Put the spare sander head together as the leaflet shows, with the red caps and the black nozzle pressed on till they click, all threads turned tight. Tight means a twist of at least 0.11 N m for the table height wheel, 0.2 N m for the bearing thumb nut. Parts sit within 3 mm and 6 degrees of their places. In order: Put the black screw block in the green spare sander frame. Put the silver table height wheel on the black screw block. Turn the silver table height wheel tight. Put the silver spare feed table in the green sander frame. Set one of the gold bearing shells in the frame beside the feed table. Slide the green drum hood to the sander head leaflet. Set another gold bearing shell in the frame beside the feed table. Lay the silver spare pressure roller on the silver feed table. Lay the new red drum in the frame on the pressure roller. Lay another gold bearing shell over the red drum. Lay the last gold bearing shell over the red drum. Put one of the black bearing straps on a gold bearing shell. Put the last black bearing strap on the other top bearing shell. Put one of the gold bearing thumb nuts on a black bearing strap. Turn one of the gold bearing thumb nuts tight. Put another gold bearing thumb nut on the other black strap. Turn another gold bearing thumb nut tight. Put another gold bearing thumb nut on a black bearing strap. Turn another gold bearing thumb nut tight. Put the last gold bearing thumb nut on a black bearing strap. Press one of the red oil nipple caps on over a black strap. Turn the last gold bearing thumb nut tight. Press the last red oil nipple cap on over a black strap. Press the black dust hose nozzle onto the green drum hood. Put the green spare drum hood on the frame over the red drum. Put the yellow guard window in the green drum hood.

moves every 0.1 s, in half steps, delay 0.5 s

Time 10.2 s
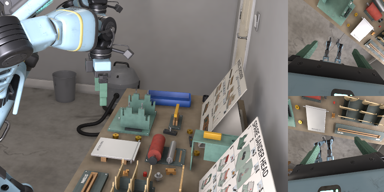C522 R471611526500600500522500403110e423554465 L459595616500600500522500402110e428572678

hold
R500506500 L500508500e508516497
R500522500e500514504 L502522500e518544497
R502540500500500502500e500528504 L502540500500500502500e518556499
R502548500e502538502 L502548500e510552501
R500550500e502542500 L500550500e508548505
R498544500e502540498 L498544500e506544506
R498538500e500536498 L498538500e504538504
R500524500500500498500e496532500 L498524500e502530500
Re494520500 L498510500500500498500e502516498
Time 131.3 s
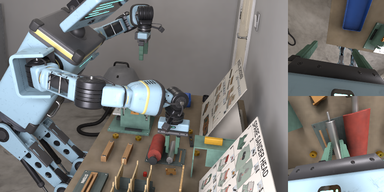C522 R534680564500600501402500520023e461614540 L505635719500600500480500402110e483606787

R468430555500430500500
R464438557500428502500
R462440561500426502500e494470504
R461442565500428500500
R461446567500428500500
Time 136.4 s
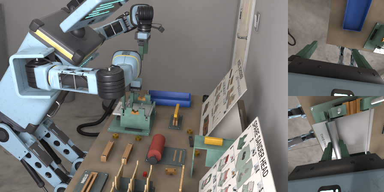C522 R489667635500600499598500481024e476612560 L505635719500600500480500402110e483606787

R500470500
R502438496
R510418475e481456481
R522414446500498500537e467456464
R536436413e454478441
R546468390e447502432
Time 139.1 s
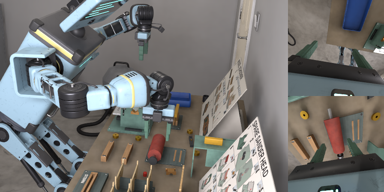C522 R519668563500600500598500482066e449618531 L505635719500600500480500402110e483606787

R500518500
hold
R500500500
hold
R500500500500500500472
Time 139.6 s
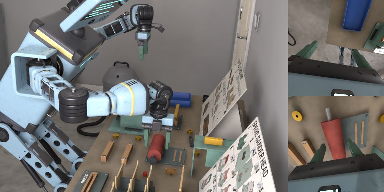C522 R519677564500600501598500482066e449622531 L505635719500600500480500402110e483606787

hold
hold
hold
hold
hold
R498468504e500478500
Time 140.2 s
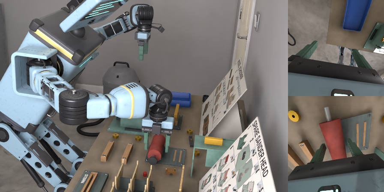C522 R519678564500600501598500482057e449623531 L505635719500600500480500402110e483606787

R495432514
R491404543
R483396573
R479400592
R475410600e532456528 Le500502500
R474420604e535454534
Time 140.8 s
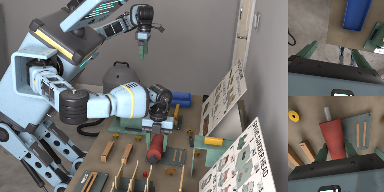C522 R519672565500600501598500482050e449619531 L505635718500600500480500402110e483606787

R474424606e539460539
R472430612e546458551
R471442618e546458557
R471460620502498500500e547464563
R471480620e547474567
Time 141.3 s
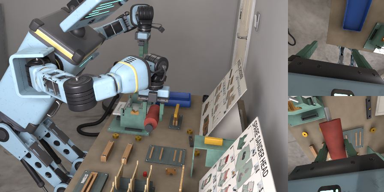C522 R513651586500600500598500482050e457609538 L505635719500600500480500402110e483606787

R472518604e542494559
R478550584e536510547
R488562549e524524526
R494556523e513528507
R496542506e506524500
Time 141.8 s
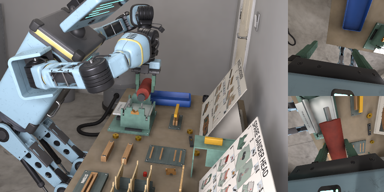C522 R505637620500600501598500483050e469599553 L505635719500600500480500402110e483606787

R498526500e502514498
R500510500e500508496
Re500500500
R500496500
hold
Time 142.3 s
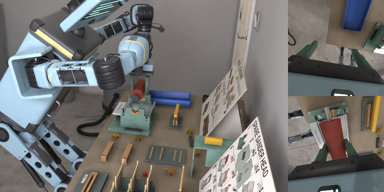C522 R501650633500600501598500483050e475605560 L505635719500600500480500402110e482605787

hold
hold
R500498500
R500502500
R500506500
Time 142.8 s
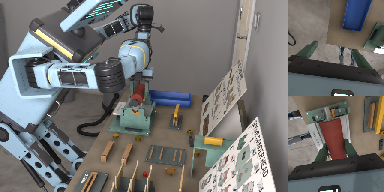C522 R501653633500600501598500483050e475606560 L505635719500600500480500402110e482606787

R498506500500502500500
R498506500
R500506500
R500506500
R500506500
R498506500
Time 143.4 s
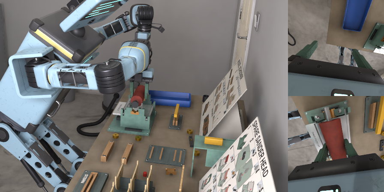C522 R501655633500600501598500482050e475607560 L505635719500600500480500402110e482606787

R498506500
R500506502
R500504502
R500504500
R498506500
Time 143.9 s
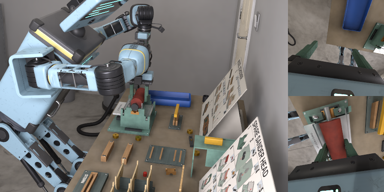C522 R501659632500600501598500482050e475609559 L505635719500600500480500402110e482606787

R498506500
R500506500
R500506500
R500506500
R498506500
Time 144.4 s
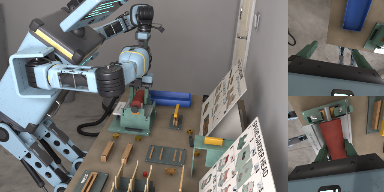C522 R501661633500600501598500482050e476610559 L505635719500600500480500402110e482606787

R498504500e498496496
R500500500
hold
hold
R500496500
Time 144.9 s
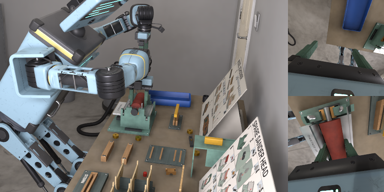C522 R501664633500600501598500482050e476612559 L505635719500600500480500402110e482606787

hold
hold
hold
hold
R500500500500500500514
R500500500500500500504
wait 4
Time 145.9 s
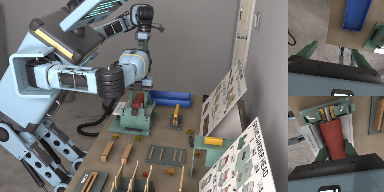C522 R501664632500600501598500482050e476611559 L505635719500600500480500402110e482605787

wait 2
R500474500
R500446498502502500500
R503428490500518500500
R508426475500540500500
R516444449500556500500e472464470
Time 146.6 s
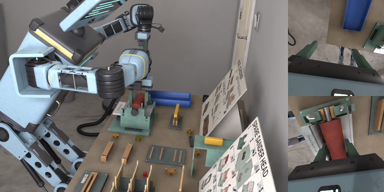C522 R501664632500600501598500482054e476611559 L505635719500600500480500402110e482605787

R523468426500566500500
R526488416500570500500
R528500414500570500497
R528508412500570500500
R528514414500570500500e465504462
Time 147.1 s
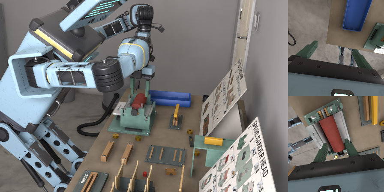C522 R503648627501600501590500457054e472603556 L505635719500600500480500402110e482605787

R528520414498570500500e467506466
R528522416498570500500e470508470
R526524416500568500500
R526524416500568500500
R526528416500570500500
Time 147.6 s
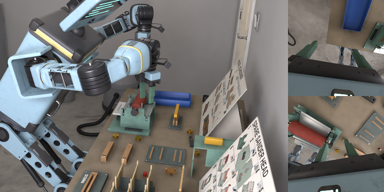C522 R511648601501600501538500407051e462603544 L505635719500600500480500402110e482605787

R526530418500570500500
R526532418500570500500e485510487
R526534418498570498500e487510489
R524534420498570498500e493512492
R524538422500568500500e496514496
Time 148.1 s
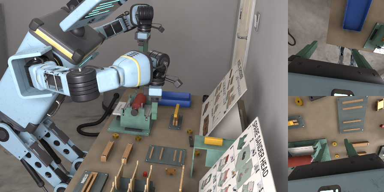C522 R518654580501600500479500402051e455607536 L505635719500600500480500402110e482605787

R526540422500568500500
R524542422500570500500
R521542430500564498500
R518540441498556498500
R513536459498544500500
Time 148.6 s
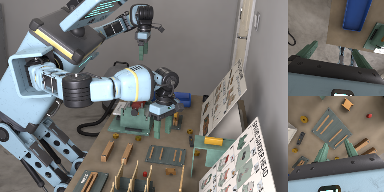C522 R525664558500600500423500436051e452611534 L505635719500600500480500402110e482605787

R508528475500532500500
R505516490500516498500
hold
hold
hold
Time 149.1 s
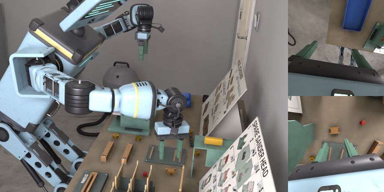C522 R530675541499600500401499487051e454616535 L505635719500600500480500402110e482605787

R498514498 Le502506498
R496528496
R496530498
R500520500498500500500
R500514500
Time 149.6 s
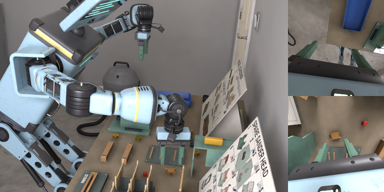C522 R531677539500600500400500494051e454617535 L505635719500600500480500402110e482605787

hold
hold
R500502500502502500500
R502502500502502500496
hold
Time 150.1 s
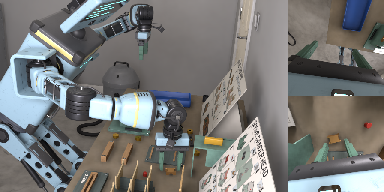C522 R530683539500600499400500494051e454621534 L505635719500600500480500402110e483606787

R500500500500500500496
hold
R500500500500500500496
hold
R500500500500500500496
hold
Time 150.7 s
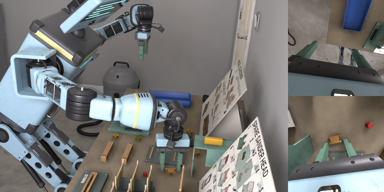C522 R531683539500600500400500495042e454621534 L505635719500600500480500402110e483606787

R500500500500500500496
hold
R500500500500500500496
hold
hold
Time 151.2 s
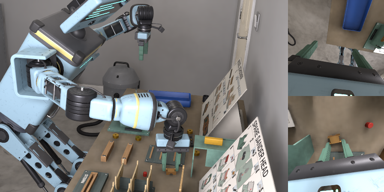C522 R531683539500600500400500495034e454621534 L505635719500600500480500402110e483606787

R498474504500490500500
R493446513500476500500
R486438531500456500500
R477446548500438500500e485472491
R474452558500430500500
R472456560500430502500
R473460562500430502500
R473460562502428502500
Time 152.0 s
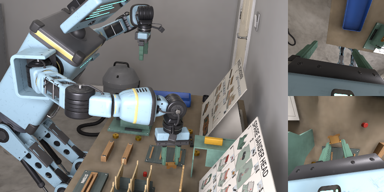C522 R528673544500600499404500471033e452618533 L505635719500600500480500402110e483606787

R471462562502428502500e496482500 Le500500500
R469464562500430502500e498478502
R471464564500430502500
R471466564500430502500
R469468566500428502500
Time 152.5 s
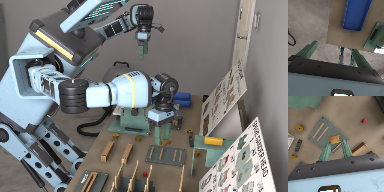C522 R521661560500600500444500417033e449613532 L505635719500600500480500402110e482606787

R469472566500430502500
R469474566502430502500e515486513
R469474566502430500500e515482515
R469476568500430500500e519488517
R469482568500428500500e524490520
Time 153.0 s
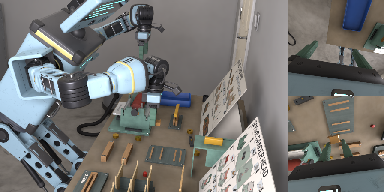C522 R513653576500600500502500400033e450609533 L505635719500600500480500402110e482606787

R467488571500428502500e526490522
R469496568500430502500e528494524
R471512562500434502500
R476526552500438500500
R484534533500450500500
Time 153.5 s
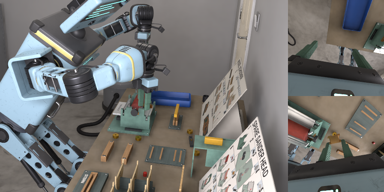C522 R504647595500600500564500423033e455605537 L505635719500600500480500402110e483606787

R493534517500464500500
R498530506500480500500
R498524502
hold
R500504498
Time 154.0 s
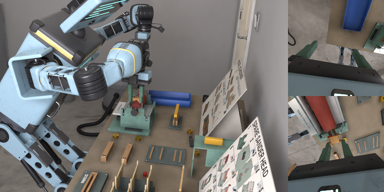C522 R497651610500600499596500473033e462607543 L505635719500600500480500402110e483606787

hold
hold
hold
R500504500502500500500
R500508500504502498500
